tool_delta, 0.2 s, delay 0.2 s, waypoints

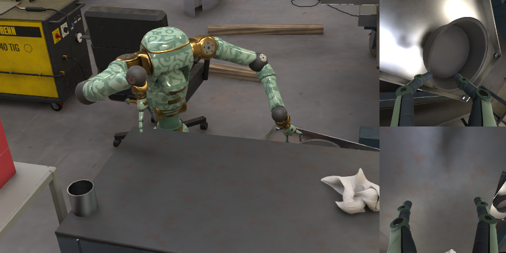R -201 876 1477, 11 99 -7, 37 3 93, 83, tips 0 -50 96, 0 49 97. L 386 1283 1924, 46 88 4, 88 -47 7, 28, tips 0 19 96, 0 -19 96. Camera 1898, -4 52 85, 100 7 0

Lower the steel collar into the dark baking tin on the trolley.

R495459502508494443500 L500501500500500501501t500500500i500500500
